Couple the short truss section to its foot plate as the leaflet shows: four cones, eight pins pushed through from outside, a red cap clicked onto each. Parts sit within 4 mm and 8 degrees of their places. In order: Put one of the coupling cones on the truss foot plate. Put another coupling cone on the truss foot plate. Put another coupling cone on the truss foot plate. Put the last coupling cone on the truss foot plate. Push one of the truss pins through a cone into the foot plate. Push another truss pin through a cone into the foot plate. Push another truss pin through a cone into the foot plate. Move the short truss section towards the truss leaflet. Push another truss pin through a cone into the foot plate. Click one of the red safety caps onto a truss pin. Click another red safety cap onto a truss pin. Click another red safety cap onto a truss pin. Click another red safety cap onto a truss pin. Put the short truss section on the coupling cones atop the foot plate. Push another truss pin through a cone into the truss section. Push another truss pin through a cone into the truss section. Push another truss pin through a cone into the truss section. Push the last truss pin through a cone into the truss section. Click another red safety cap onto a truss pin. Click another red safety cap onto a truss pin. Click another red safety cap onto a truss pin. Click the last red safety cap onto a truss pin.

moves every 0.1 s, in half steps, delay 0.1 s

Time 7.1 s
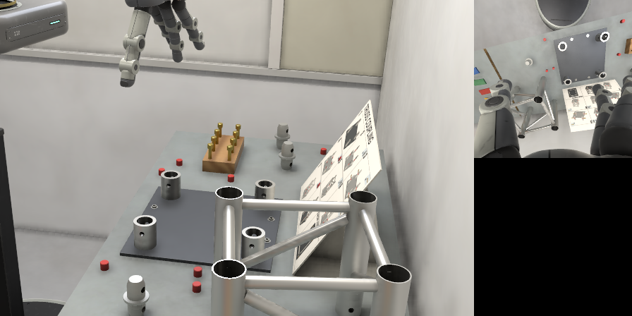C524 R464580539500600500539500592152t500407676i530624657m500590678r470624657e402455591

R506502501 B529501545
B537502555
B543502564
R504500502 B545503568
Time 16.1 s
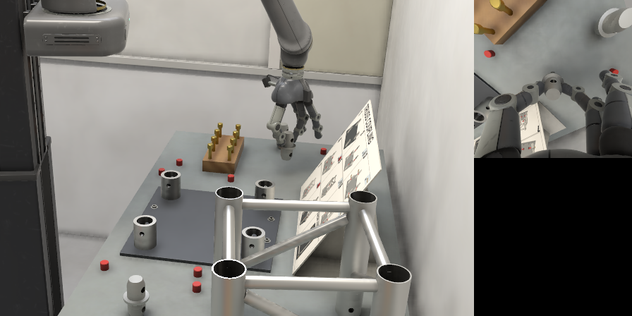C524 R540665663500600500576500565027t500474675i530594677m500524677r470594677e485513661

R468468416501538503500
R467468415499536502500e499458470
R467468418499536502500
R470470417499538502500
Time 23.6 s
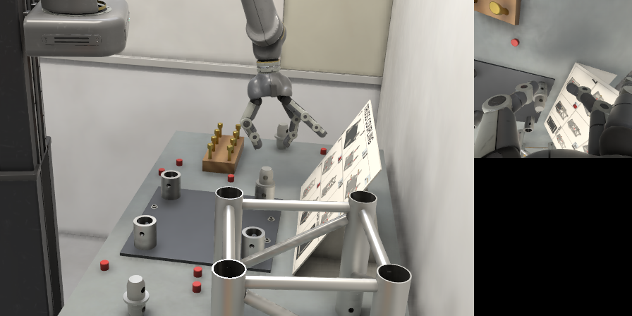C524 R527655634511598484599491513053t500461676i530625657m500537679r470625657e477500661

R517504605480470491500e407558602
R516504604480470491500e403566593
R516502604480470491500e406570579
R517504605480470491500
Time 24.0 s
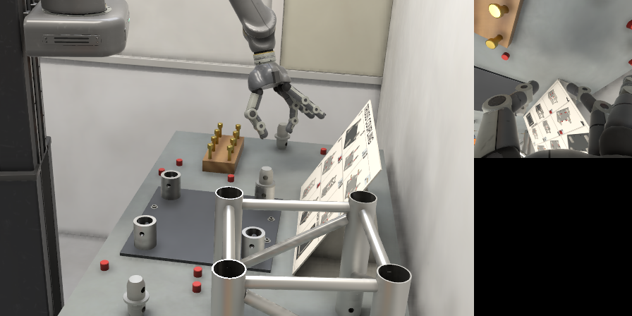C524 R532656660522593472591490540053t500461676i530625657m500537679r470625657e458512683

R516504604479468493500
R516504604479468493500
R516504604480470491500
R517504603482470492500
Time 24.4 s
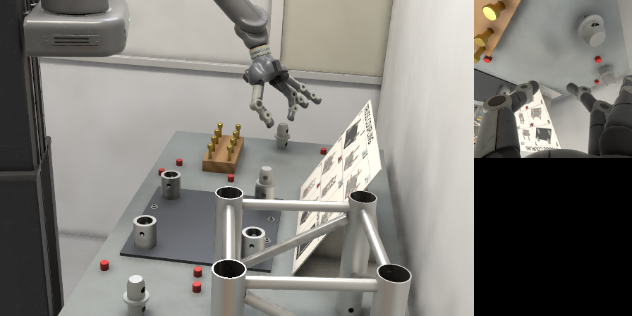C524 R535657683535587464578494562053t500461676i530625657m500537679r470625657e442528694

R516506600482470492500
R513514580486474492500
R510522556489482494500
R506526531495490497500
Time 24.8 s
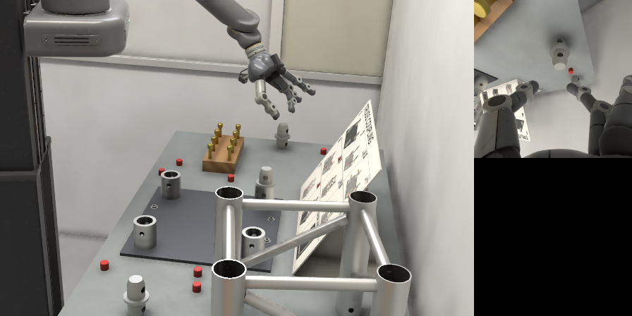C524 R539659703546580461564500577053t500461676i530625657m500537679r470625657e435542698

R502524508
R501514498
hold
hold
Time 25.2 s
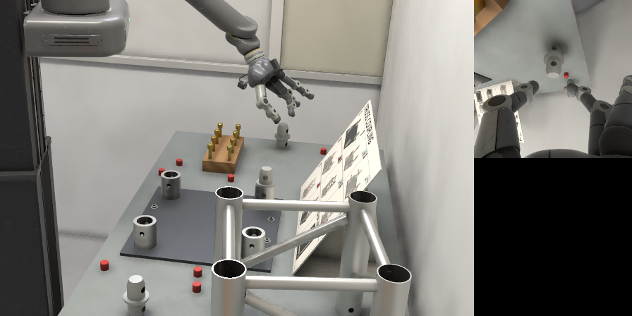C524 R539663706548579462562500578053t500461676i530625657m500537679r470625657e435549698

hold
hold
R498514499500498500500
R498526499
R500532500500498500500
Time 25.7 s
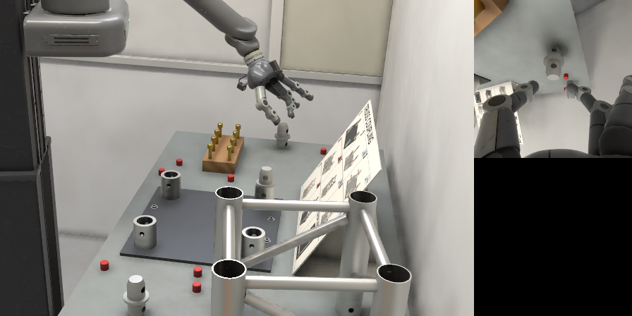C524 R539665705548579462562500579053t500461676i530625657m500537679r470625657e435549697

R502532501
R500532500
R498530499t500505500m500495500
R498524499t500513500m500487500e497522496
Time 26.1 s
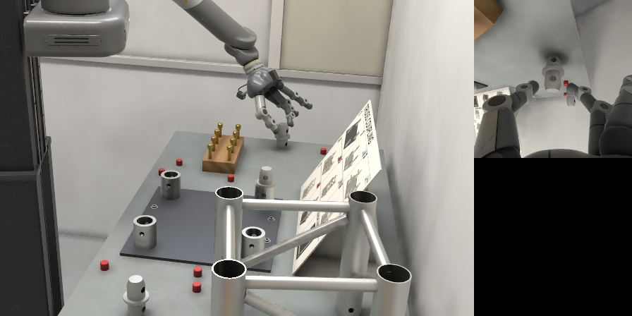C524 R539672706549579462561500579053t500461676i530625657m500537679r470625657e436555697

R500516500m500487500
R500508500t500505499m500497499
Rt500509498i500498502m500487496r500498502
Rt500518494i500494505m500473489r500494505
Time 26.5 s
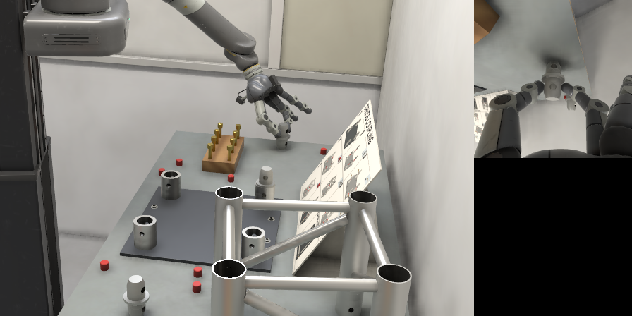C524 R539675706549579462561500579033t500471676i530625657m500527678r470625657e437559696

Rt500527489i500493506m500460481r500493506
Rt500528488i500493506m500459480r500493506
Ri500492506m500461481r500492506
Rt500526490i500492506m500462482r500492506
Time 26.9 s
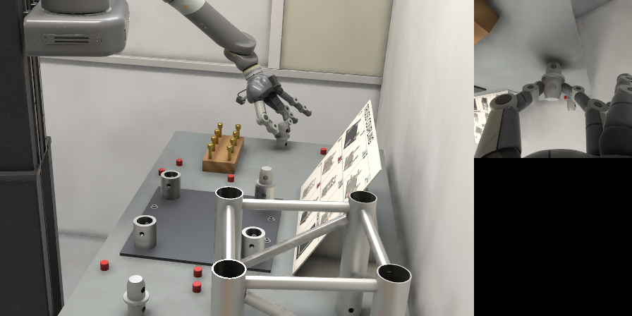C524 R539675706549579462561500579027t500474675i530618663m500524677r470618663e437559696

Rt500525490i500492506m500463483r500492506
Rt500524490i500492505r500492505
Ri500495503m500464483r500495503
Rm500464484
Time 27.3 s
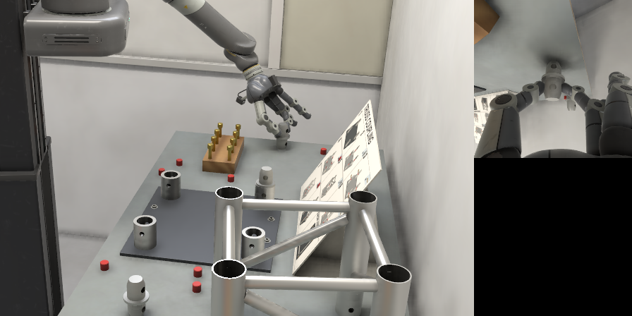C524 R539675706549579462561500579027t500474675i530607671m500524677r470607671e437559696

Rt500524491i500496502m500465484r500496502
R500492500
R500482500t500523491i500495503r500495503
R497470496i500495502r500495502
R493458487500502500500
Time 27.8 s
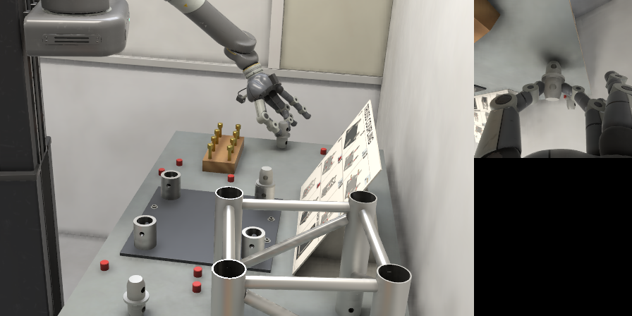C524 R539674706549579463561500579027t500474675i530602673m500524677r470602673e436558696

R481454472500510500500
R463462443500520500500i500496502r500496502
R449468422499526502500
R446470416499528502500
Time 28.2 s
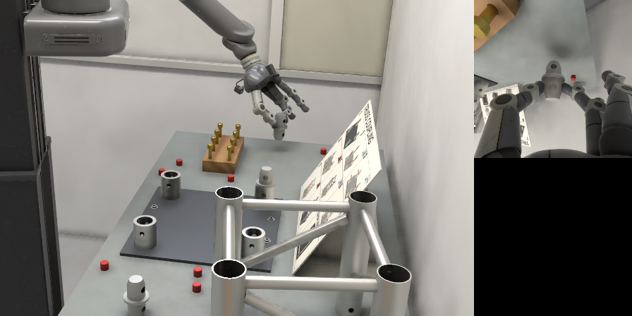C524 R536666701547579461565500576027t500474675i530598675m500524677r470598675e432548698

R446472416500528500500
R446474416499528502500e471466502
R445474417497528501500e477470501
R445472417498528499500e482468499
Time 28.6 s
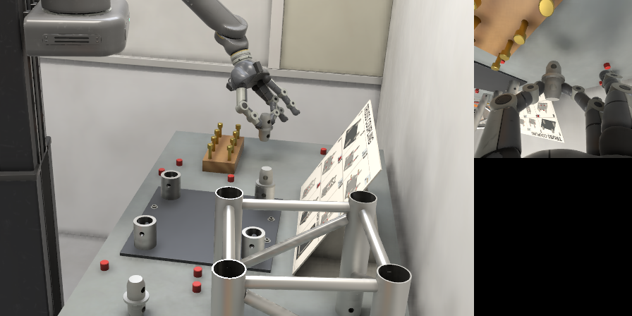C524 R523659680536580452580500559027t500474675i530595677m500524677r470595677e425538699

R446472416498530499500e488466498
R445472417499528502500e490468497
R441478420499528502500e486470497
R435486423499528502500
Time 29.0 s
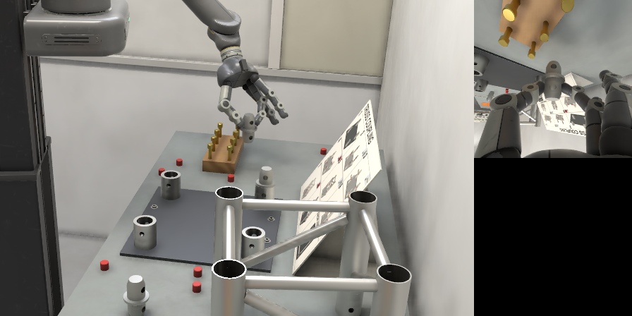C524 R512653664527579446590499544027t500474675i530595677m500524677r470595677e421529699

R429492426499526502500
R426494432499526502500
R424496431497528501500
R426496432497528501500
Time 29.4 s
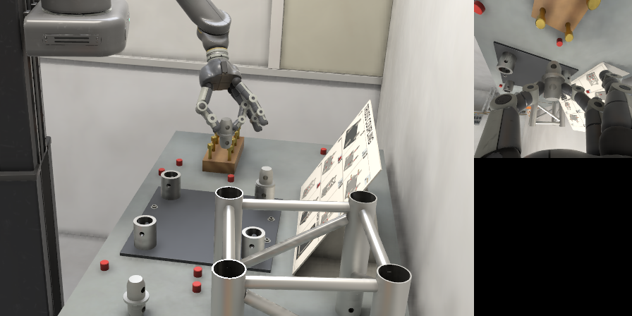C524 R495651645514580441597500522027t500474675i530595677m500524677r470595677e419523698

R424494431499526502500
R424494431499526502500
R423494433499528502500e505486496
R423492433499528502500
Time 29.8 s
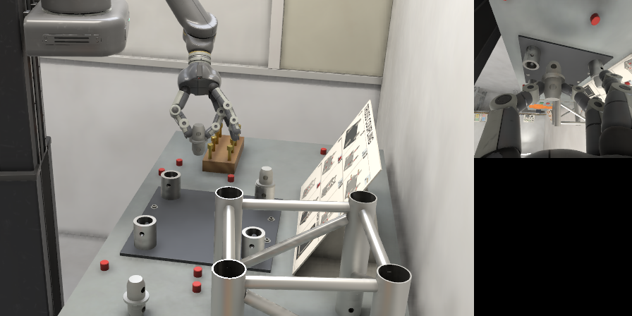C524 R478650629502579439600500502027t500474675i530595677m500524677r470595677e419519696

R439502446498522499500
R461522467498514499500
R483532486499506502500
R494530494
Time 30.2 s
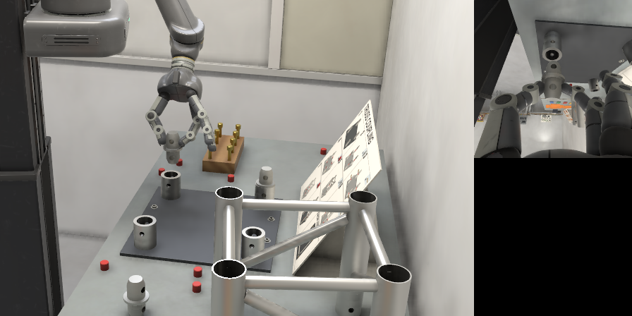C524 R465650618493579439599499487027t500474675i530595677m500524677r470595677e421519696

R501520498
R500508500
hold
hold
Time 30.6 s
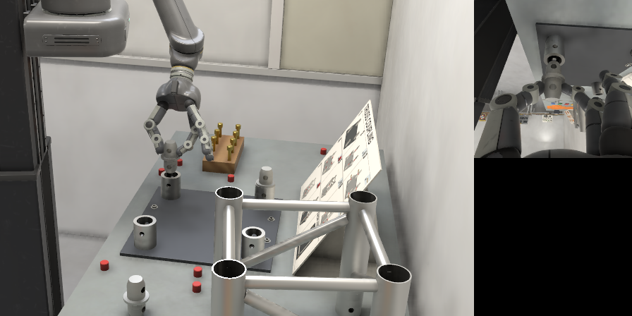C524 R463656617491579439599500486027t500474675i530595677m500524677r470595677e424523697

hold
hold
R501506498502502501500
R503512499502504501500
R503518499
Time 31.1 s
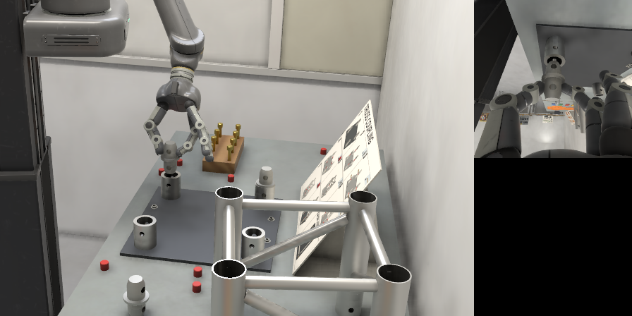C524 R463657617490579440599501485027t500474675i530595677m500524677r470595677e425522697

R501524498
R500526500
R500524500
R500524500
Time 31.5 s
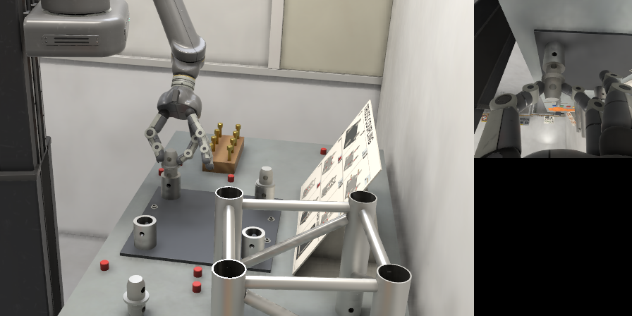C524 R464662617489579440599501484027t500474675i530595677m500524677r470595677e428527697

R500522500
R500520500
R500516500
hold
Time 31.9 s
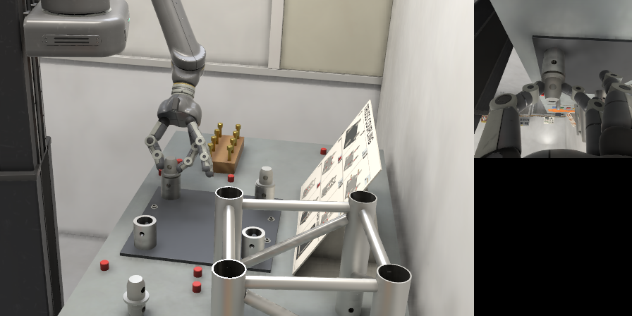C524 R464667617489579440599501484027t500474675i530595677m500524677r470595677e429531698

R500500500
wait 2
Rt500512496m500482494
Rt500501500m500499500
Rt500498500m500501500
Rt500497500m500502500
Rt500497500m500503500
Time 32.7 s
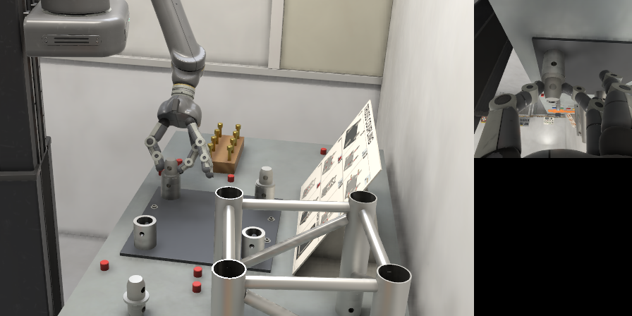C524 R464668617490579440599501484031t500471676i530595677m500526678r470595677e430532698

Rt500494500i500509496m500507500r500509496
Rt500494500i500517491r500517491
Ri500517490r500517490
Ri500514491r500514491
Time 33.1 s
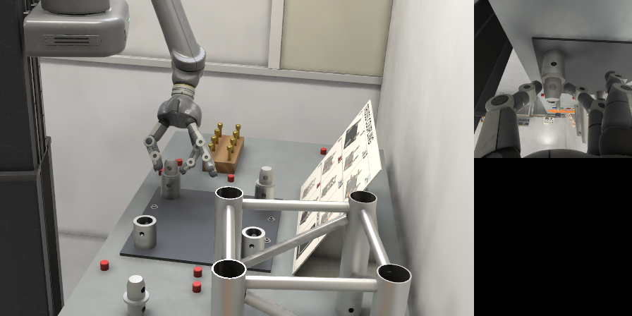C524 R464668617490579440599501484042t500467676i530603673m500531678r470603673e430532698

Ri500512491r500512491
Ri500510492r500510492
hold
Ri500505496r500505496
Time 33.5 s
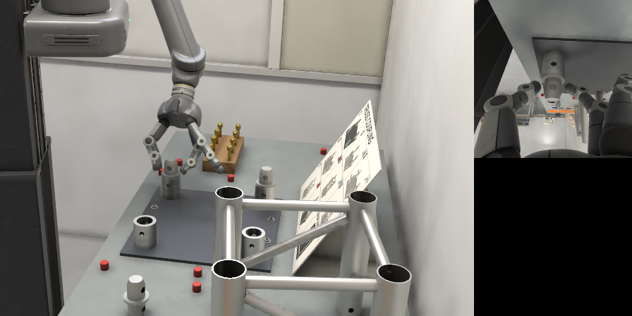C524 R464668617490579440599501484046t500464676i530620662m500533678r470620662e430532698

Ri500505496r500505496
hold
hold
R500482500
R501464498t500496500i500502498m500504500r500502498
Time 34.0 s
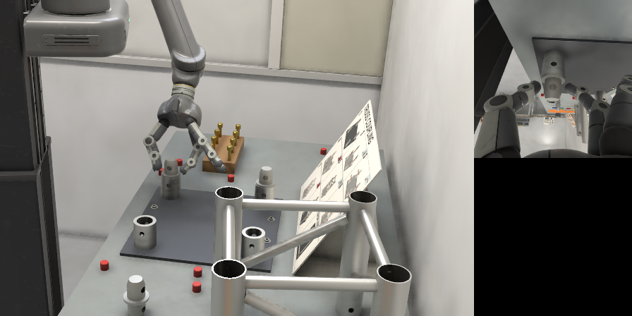C524 R464668617490579440599501484046t500464676i530623658m500533678r470623659e430532698

R500446496500502500500e484456496
R501440487500506500500e493452492
R509464459503518499500i500503497m500502500r500503497e550468484
R518492426503530499500
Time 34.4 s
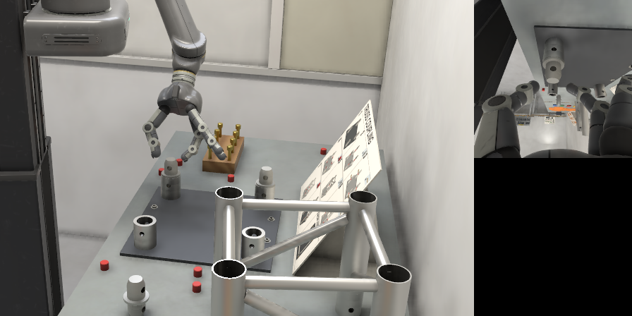C524 R464657616489580440598500482052t500461676i530623659m500537678r470623659e428523697

R523506408503536499500
R519508408505538498500
R514504407506538497500
R511502406506536494500
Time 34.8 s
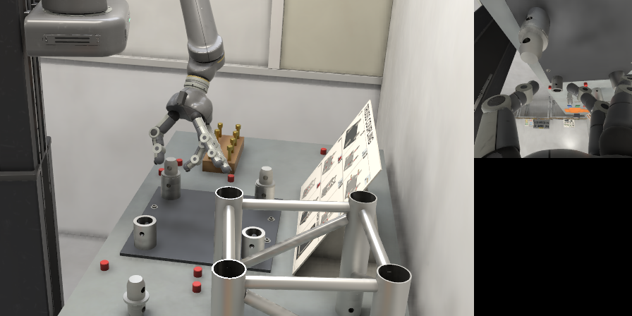C524 R468657598475581448591501458054t500461676i530623659m500538678r470623659e456522687

R508500406506534494500e619494404
R504498409507534492500e605492396
R501496407506534489500e593490394
R499494406504534489500e582486383
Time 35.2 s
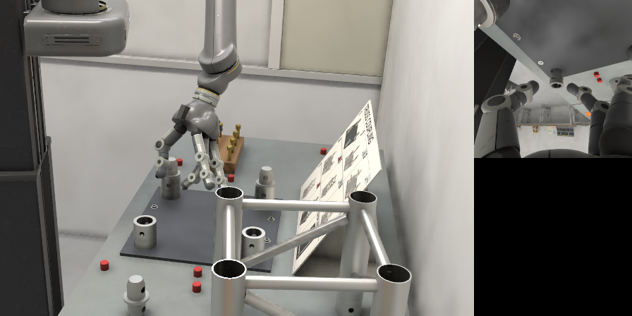C524 R469657578466585460576500435054t500461676i530623659m500538678r470622659e484521666

R497496407506534489500
R494496408506534489500
R492496407505532487500
R492496407506532485500
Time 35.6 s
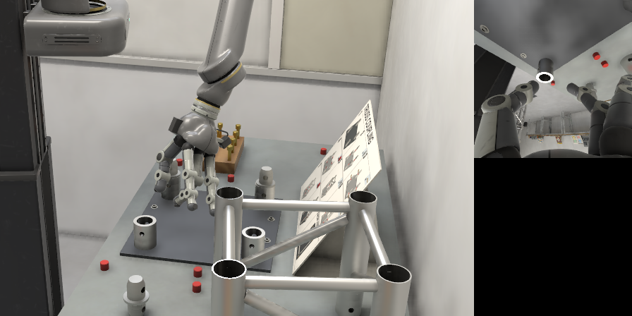C524 R468657557463589473556498417054t500461676i530623659m500538678r470622659e501518637

R489496405507532483500e520478351
R487498404505532482500e508480353
R485498403504532480500e494480353
R481498405504532480500e482482355
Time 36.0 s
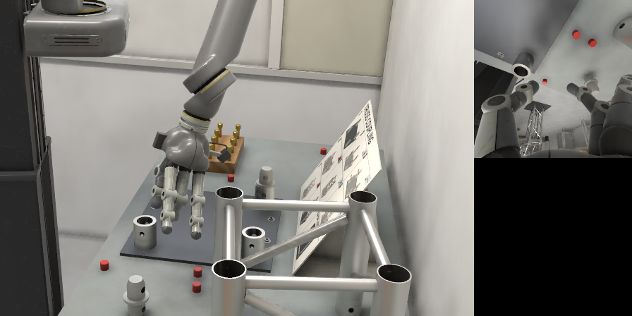C524 R466656536469594486533497406054t500461676i530623659m500538678r470622659e506514605

R479500406504530480500e470484360
R479500406505528478500e461488367
R478500408505528475500e454492376
R478500408503530474500
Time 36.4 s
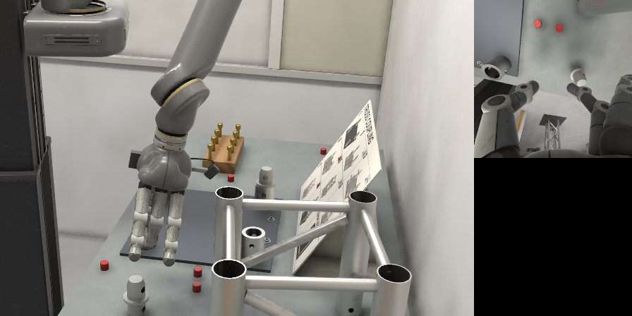C524 R462657516482598496510498400054t500461676i530622659m500538678r470622659e500511574

R480508420501526478500
R484518441501518482500
R492524468500510488500
R497524489
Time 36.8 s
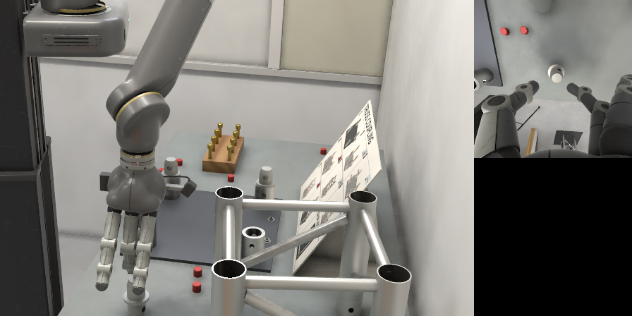C524 R459658500497600500492500400054t500461676i530623659m500538678r470622659e490512552

R500518500
R502508501500500500500
hold
hold
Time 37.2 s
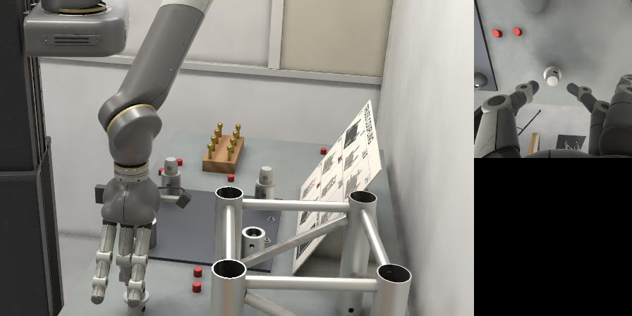C524 R458663497500600500489500401054t500461676i530622659m500538678r470622659e489515549

hold
R499502502
R500512500500504500500
R500524500500508500500
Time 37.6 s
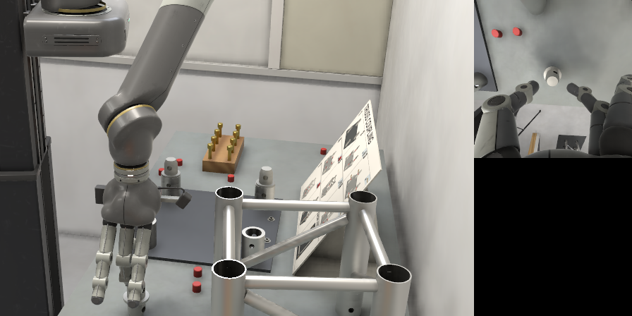C524 R458663497500600500489500401054t500461676i530622659m500538678r470622659e489515548

R500530500
R500532500500502500500
R500530500
R497528501t500504500i500502498m500496500r500502498
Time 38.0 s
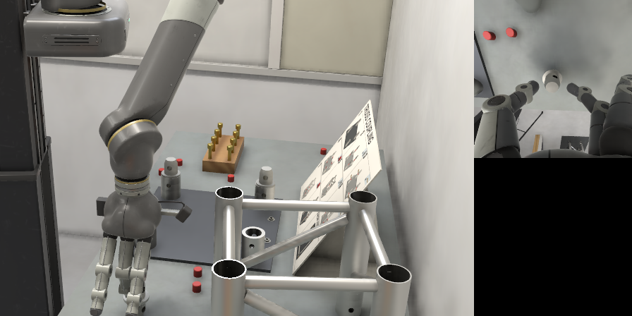C524 R458669497500600501485501401054t500461676i530622659m500538678r470622659e489520547

R500522500t500512500m500488500
R502516501
R500510500t500512500m500488500
R500502500t500503499m500495499
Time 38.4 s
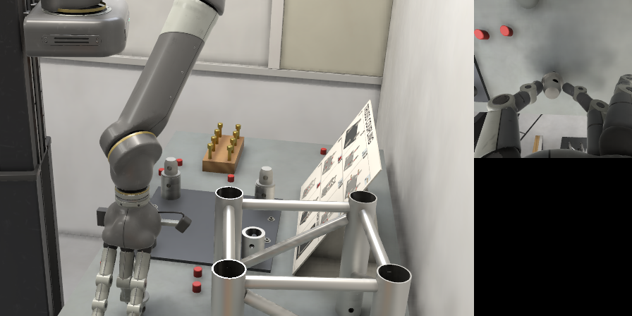C524 R458674497500600501485501401034t500470676i530622660m500527678r470621660e489525545

Rt500511496i500500499m500482493r500500499
Rt500521492i500497503m500468485r500497503
Rt500526489i500494505m500461481r500494505
Rt500526489i500493505m500462481r500493505
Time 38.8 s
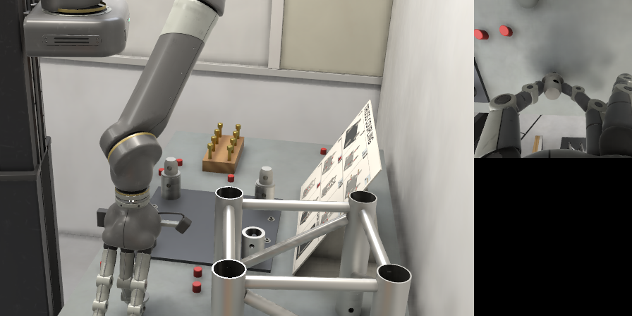C524 R458675497500600500485500401027t500473675i530618663m500523677r470618663e489525545

Rt500528488i500493505m500460480r500493505
Ri500494504r500494504
Ri500493504r500493504
Ri500493504r500493504
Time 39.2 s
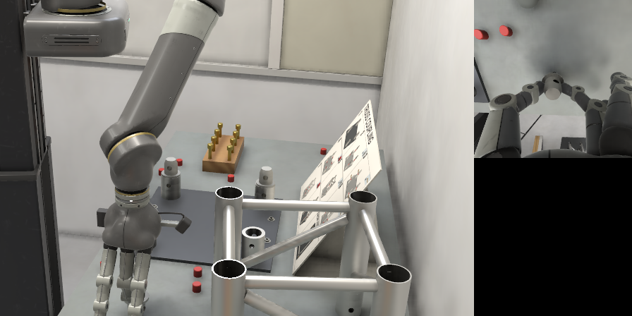C524 R458675497500600500485500401027t500474675i530611668m500523677r470611668e489525545

R500498500i500493504r500493504
R500488500i500493504r500493504
R500474500
R504460505500504500500
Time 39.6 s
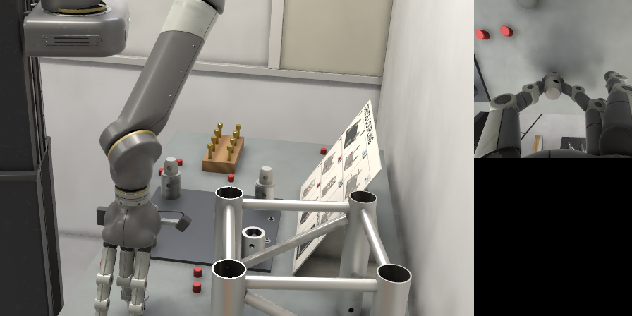C524 R458673497500600500485500401027t500474675i530601674m500523677r470601674e489524545

R510452510500510500500i500497501r500497501
R525446521500520500500
R536446529501530498500
R544448536501536498500i500497501r500497501
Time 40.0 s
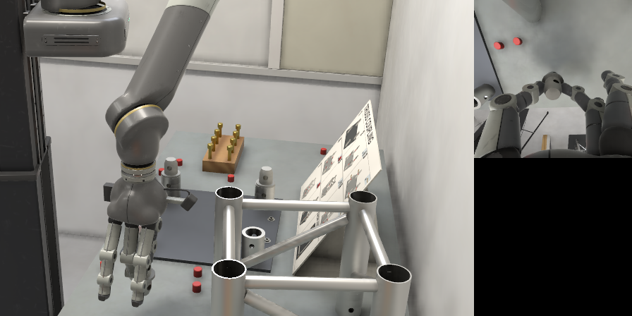C524 R462662500501600500474500404027t500474675i530597675m500523677r470597675e491516551

R545450538503538499500e525468566
R551460544503536499500e527476572
R560470549500536500500
R562480553501536503500
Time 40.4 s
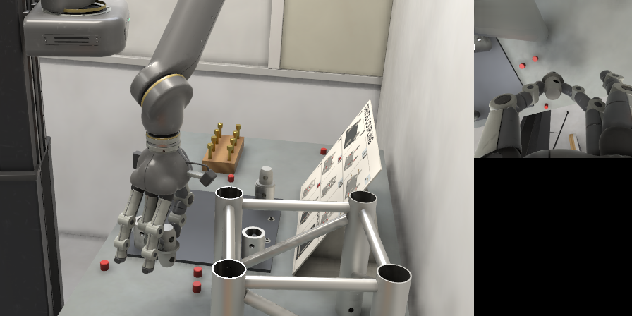C524 R473652509502600500447501415027t500474675i530595676m500523677r470595676e496508565

R565488556502536501500
R566494559502536501500
R566494559502536501500
R565494561502538501500
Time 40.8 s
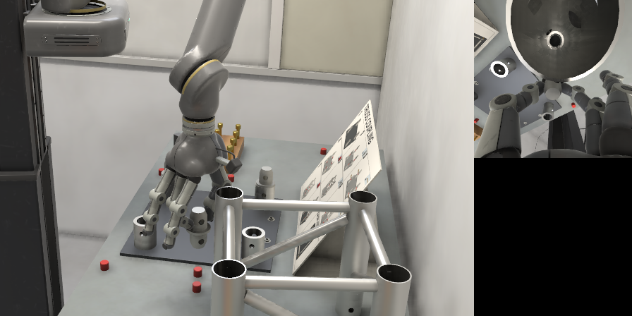C524 R487650522501600501426501433027t500474675i530595676m500523677r470595676e501507583

R565494561500538500500
R565494561499536502500
R565494561500536500500
R564494562500536500500
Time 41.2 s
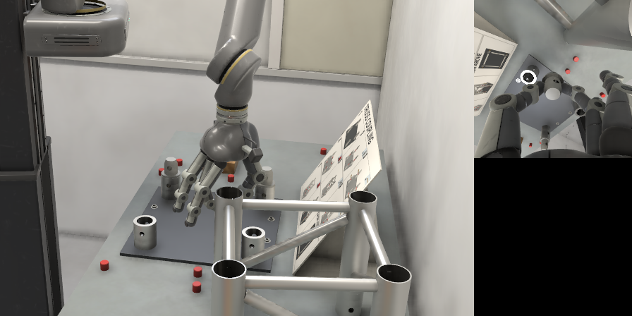C524 R500649534500600500411500454027t500474675i530595676m500523677r470595676e504508602

R561498559500534500500
R545514543500524500500
R523530524500514500500e509534530
R510532508e510532508
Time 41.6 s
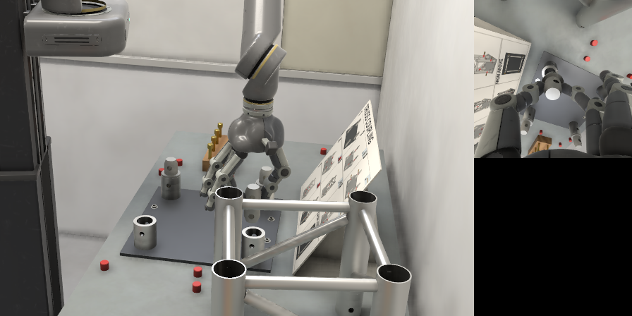C524 R512649546500600500403500477027t500474675i530595676m500523677r470595676e504511616

R502526501501502498500
R498514499
hold
hold
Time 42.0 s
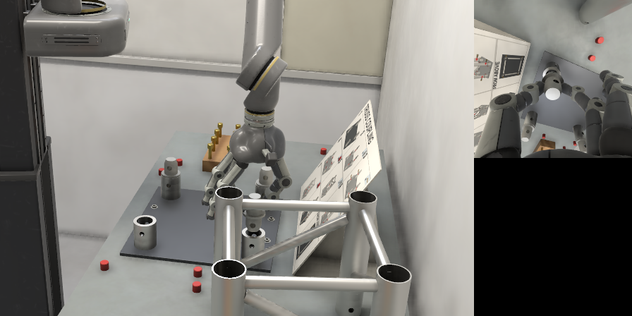C524 R513655547500600500402500480027t500474675i530595676m500523677r470595676e506516617

hold
hold
R503504504497500501500
R503510506
R502518508
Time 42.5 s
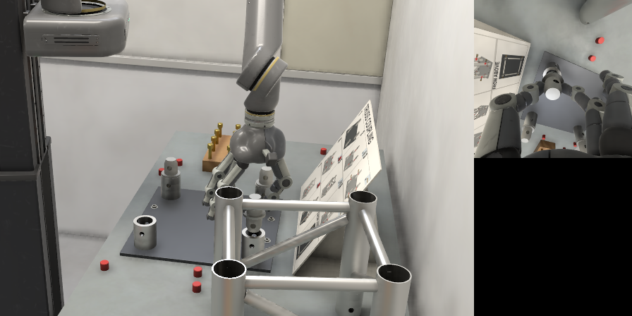C524 R514656547500600499402500480027t500474675i530595676m500523677r470595676e506517617

R501522503499500502500
R500526500
R500526500
R500524500
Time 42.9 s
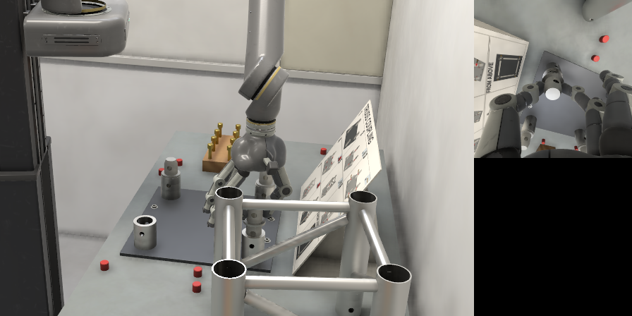C524 R514661548499600499402499480027t500474675i530595676m500523677r470595676e507521618

R500524500
R500522500
R500516500
hold
